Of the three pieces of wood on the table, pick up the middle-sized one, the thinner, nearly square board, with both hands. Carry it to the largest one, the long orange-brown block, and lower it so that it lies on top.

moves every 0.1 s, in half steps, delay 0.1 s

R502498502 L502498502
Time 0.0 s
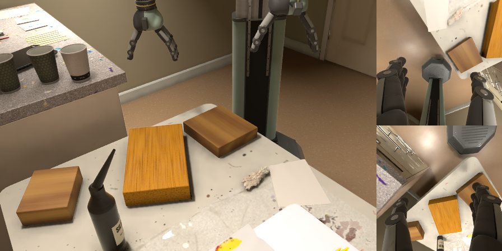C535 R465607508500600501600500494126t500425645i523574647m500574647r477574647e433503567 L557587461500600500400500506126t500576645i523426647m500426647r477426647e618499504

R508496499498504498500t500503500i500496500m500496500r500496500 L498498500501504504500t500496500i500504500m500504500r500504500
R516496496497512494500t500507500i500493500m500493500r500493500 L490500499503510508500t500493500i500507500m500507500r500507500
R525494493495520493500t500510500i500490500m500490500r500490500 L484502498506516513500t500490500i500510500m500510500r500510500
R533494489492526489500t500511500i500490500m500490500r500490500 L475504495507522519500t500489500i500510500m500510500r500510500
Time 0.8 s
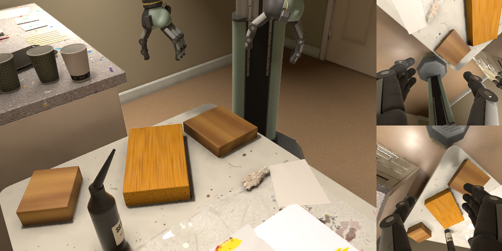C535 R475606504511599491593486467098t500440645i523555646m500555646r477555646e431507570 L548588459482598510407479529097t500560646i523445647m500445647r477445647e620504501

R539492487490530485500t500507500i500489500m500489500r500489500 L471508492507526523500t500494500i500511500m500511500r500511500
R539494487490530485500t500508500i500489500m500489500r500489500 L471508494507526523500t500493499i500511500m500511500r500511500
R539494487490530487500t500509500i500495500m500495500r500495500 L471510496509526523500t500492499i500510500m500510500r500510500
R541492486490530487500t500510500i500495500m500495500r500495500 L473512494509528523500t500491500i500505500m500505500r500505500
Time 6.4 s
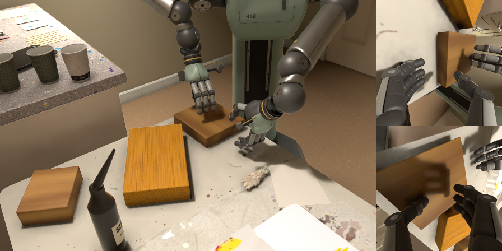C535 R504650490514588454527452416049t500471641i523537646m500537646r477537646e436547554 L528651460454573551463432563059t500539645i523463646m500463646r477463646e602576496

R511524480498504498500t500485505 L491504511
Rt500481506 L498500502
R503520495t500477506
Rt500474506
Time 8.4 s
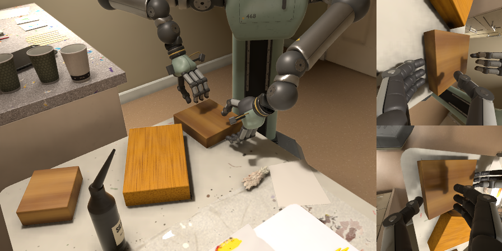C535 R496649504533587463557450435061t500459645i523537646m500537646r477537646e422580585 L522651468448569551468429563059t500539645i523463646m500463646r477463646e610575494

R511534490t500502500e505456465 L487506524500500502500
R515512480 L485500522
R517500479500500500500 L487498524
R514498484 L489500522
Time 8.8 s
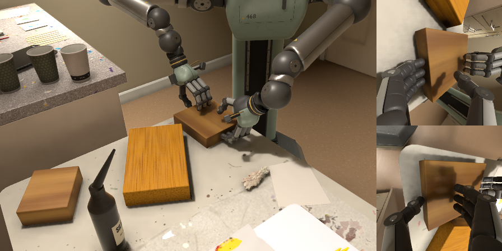C535 R499654501533587465560451436062t500458645i523537646m500537646r477537646e423569577 L519652472448569551468429563060t500539645i523462646m500462646r477462646e611575494

R511496488
Rt500506500
Rt500509500 L494502513i500503501m500503501r500503501
Rt500511500 Li500504501m500504501r500504501
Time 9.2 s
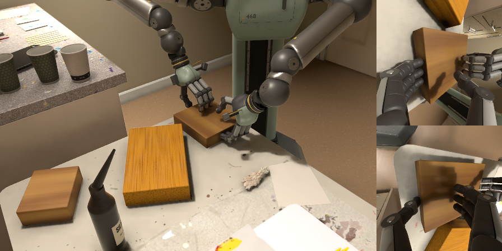C535 R500654501533588465560452436066t500453645i523537646m500537646r477537646e424566574 L519652472448570550468430564062t500539645i523460647m500459647r477459647e611575494

Rt500513500
R505496495t500514500 L496500513i500505500m500505500r500506500
R507486493t500515499 L494490515i500505500m500506500
R507470491t500516499 L492474517i500506500r500506500
R505450489495498497500t500518499 L492452515503500504500m500507500r500507500
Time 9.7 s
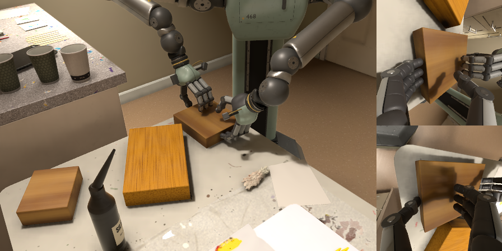C535 R499653500533588466560453436066t500454645i523537646m500537646r477537646e424566574 L519651472448570550467430564063t500539645i523459647m500459647r477459647e611574494

R502432486495496497500t500519499 L489438512i500508499m500508499r500509499
R497424480496494499500t500521498 L487430508503498504500i500509499m500509499
R488428473496492499500t500522498 L482436502505494503500m500510499r500510499
R483440468495488497500t500523498 L477446497505492503500i500510499m500510499r500511499
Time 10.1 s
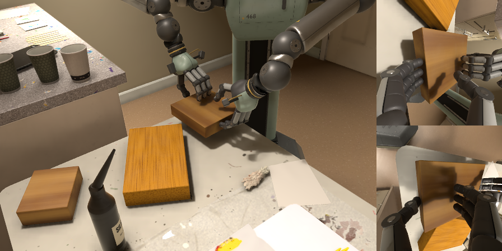C535 R497639498534588467563453438066t500454645i523537646m500537646r477537646e424563578 L517637471446570547465430563062t500539645i523460647m500459647r477459647e614567494

R483456468495488497500t500524497 L478462499503492504500m500511499
R491474477496492499500t500525497 L481476507503496504500i500510499r500512499
Rt500525497 Li500510499m500511499
R509490493t500525496 Lm500511499
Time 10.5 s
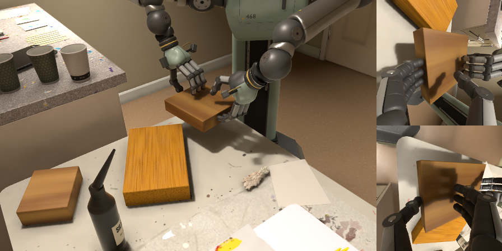C535 R493635495536588469566453442063t500456645i523537646m500537646r477537646e424562578 L515632468444570544461431561062t500539645i523460646m500460646r477460646e614565495

Rt500526496 Li500511499m500512499r500513500
hold
R506492487495498497500t500526496 L488496516505500503500i500511499m500512499r500514499
R492492473495492497500 L479496507505494503500i500511499m500513499r500514499
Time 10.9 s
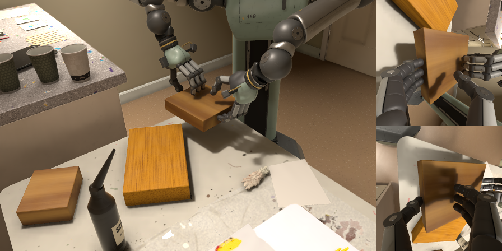C535 R493634495536588469566453442062t500458645i523537646m500537646r477537646e424562578 L516632468444570544461431561061t500539645i523461646m500460646r477460647e614565495

R476492455495482497500t500526495 L467496496503488506500i500511499
R457490435495474497500t500526495 L453496484503480506500i500511499m500513499r500515499
R443490421495468497500 L444496475503472506500
R440490415495466497500t500526495 L440496472503468506500i500511499m500513499
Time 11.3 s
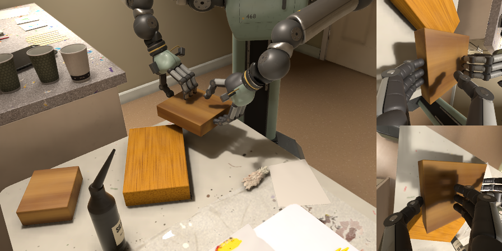C535 R485634485540588475574453451060t500459645i523537646m500537646r477537646e426557574 L510632462438570535453431555060t500539645i523462646m500461646r477461647e612566495

R442490415495466497500t500526495 L438494472503468506500m500513499r500515498
R442492417494464497500t500526495 L436494472503470506500
R444492417494464497500 L434496473503470506500
R446496417495466497500 L432498473501468506500
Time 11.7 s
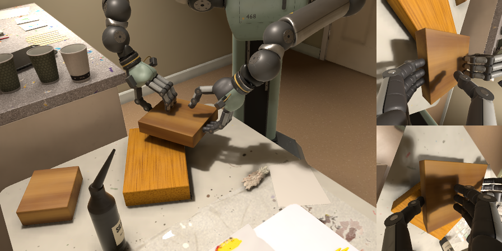C535 R469634468545588485583452471058t500462645i523537646m500537646r477537646e434548558 L500632452432570519441431541059t500539645i523463646m500463647r477462646e607570495

R448498418497466496500 L432498473501468506500
R458500427497468496500t500523495 L438500478501472506500i500509500
R469504438495472497500 L443506484501476508500i500508500
R484508456495478497500 L455510492499482508500m500511499
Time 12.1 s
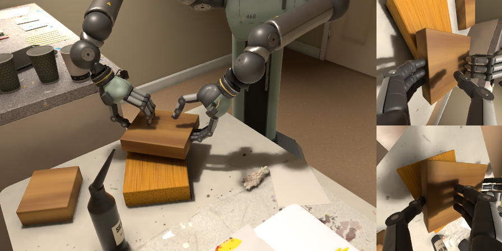C535 R455636451548588497587452492056t500464645i523537646m500537646r477537646e450549531 L489634442429570502432431525058t500539645i523464647m500463647r477463646e595575498

R496512472497484496500t500521495 L464512501499488506500i500507500
R508516487497490496500t500520496 L475514509499494506500m500510499
R516520498t500519496 L482516513i500506499r500513499
R518518502 L484516514
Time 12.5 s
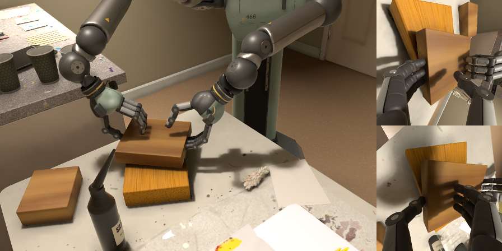C535 R452641447548588500588452499056t500464645i523537646m500537646r477537646e454556525 L487639441429570496431431521058t500539645i523464647m500463647r477463646e593578499

R518512502t500518496 L484510512501502506500
R518504502 L484504512i500505499m500509499
R518498502499498496500t500518497 Li500503500
Rt500517497 L482502515i500502500
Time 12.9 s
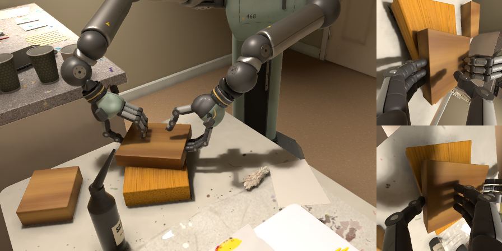C535 R452643447548588499588452499057t500463645i523537646m500537646r477537646e453557525 L487640440429571496430431521056t500539645i523466646m500465646r477464646e592579499

Li500501500m500506500r500511500
R514496500t500516497i500501500m500501500r500501500 L486502514t500501500i500499500m500505500r500510500
R502492502t500511498i500505500m500505500r500505500 L498498512t500504500i500495500m500501500r500506501
R489486506t500506499i500508500m500508500r500508500 L514492510t500508499i500490500m500495500r500500501
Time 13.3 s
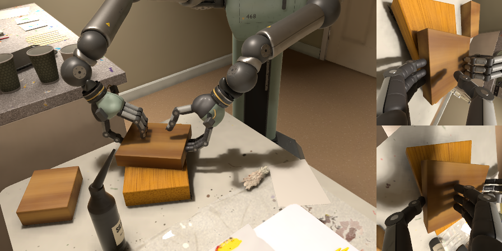C535 R452643447548588500588452499056t500463645i523538646m500538646r477538646e454557525 L487640441429570496431431521057t500540645i523465646m500465646r477464646e592579499

R475470511t500499500i500511500m500511500r500511500 L529476506t500511499i500485500m500489500r500494501e541502486
R468452518t500489502i500512500m500512500r500512500 L539456507t500512500i500485500m500483500r500486501
R473428526t500477502i500512500m500512500r500512500 L539432517t500513500i500486500m500483500r500481500
R483414535t500477500i500512500m500512500r500512500 L530414526t500513500i500488500m500484500r500481499
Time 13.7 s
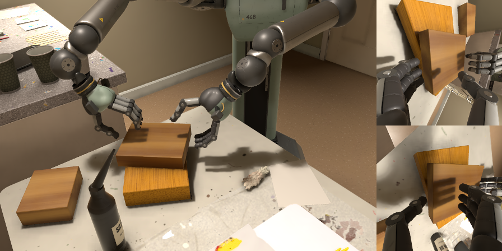C535 R446633449549587500587451500075t500459646i523551647m500551647r477551647e453553527 L493632443427569497432429521084t500552645i523448647m500450647r477454648e605575495

R490408542t500479500i500512500m500512500r500512500 L523408535t500512500i500489500m500486500r500483499
R496414545t500482499i500512500m500512500r500512500 L520414540t500511500i500489500m500488500r500485499
R501432536t500483499i500511500m500511500r500511500 L515432534t500510500i500489500m500489500r500487499
R502454526t500486500i500508501m500508501r500508501 L509454525t500513500i500489500m500489500r500491500
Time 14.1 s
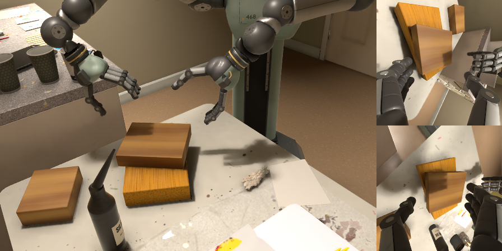C535 R444617457549587499587451500108t500439646i523564647m500564647r477564647e452543534 L497615449427569497432429521109t500564645i523436647m500436647r477436647e613567495

R502478514t500488499i500507500m500507500r500507500 L504478514t500509500r500492500
R503492506t500493500i500505500m500505500r500505500 Li500495500m500495500r500495500
Lt500503500i500498500
hold
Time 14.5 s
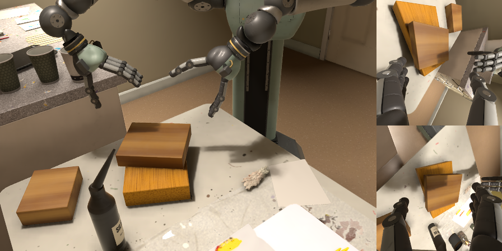C535 R444613459549587500587451500126t500425645i523574647m500574647r477574647e452539537 L497611451427569497432429521126t500573645i523426646m500426647r477426647e615564495

Lt500502500
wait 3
R503496504
hold
hold
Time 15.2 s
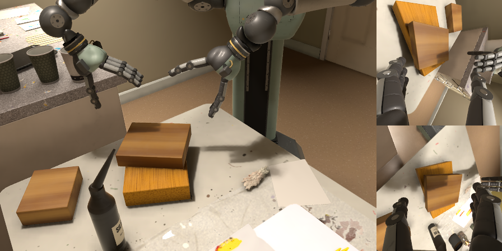C535 R444613459549587500587451500126t500425645i523574647m500574647r477574647e452538537 L497611451427569497433429521126t500576645i523426646m500426647r477426647e615564495

hold
hold
hold
hold
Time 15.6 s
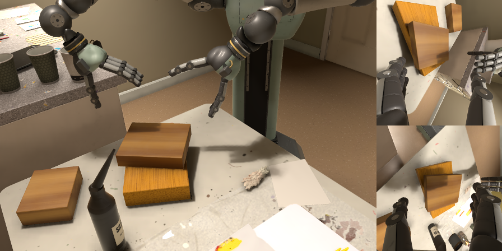C535 R444613460549587500587451500126t500425645i523574647m500574647r477574647e452538537 L497611452427569497433429521126t500576645i523426646m500426647r477426647e615564495

hold
hold
hold
hold
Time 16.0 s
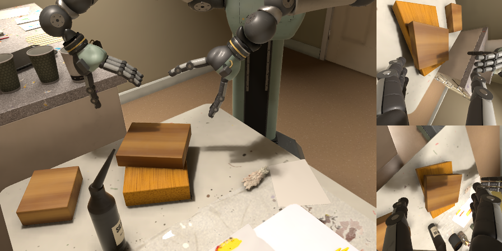C535 R444613460549587500587451500126t500425645i523574647m500574647r477574647e452538537 L497611452427569497433429521126t500576645i523426646m500426647r477426647e615564495

done
